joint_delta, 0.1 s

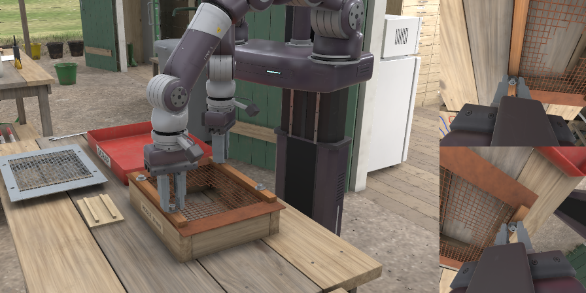R joints -42 39 31 101 -2 9 108, 320 44 105, 1 0 -100, -90 -43 -1, 21. L joints -4 62 18 60 0 40 -106, 573 160 107, 1 0 -100, -94 34 -1, 21. Torso joints 882. Base. Camera 1095 825 532, -66 -67 -34, -71 70 0

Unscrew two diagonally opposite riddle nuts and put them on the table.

R501501502497510503734479 L500496504503500494256479 B500500500
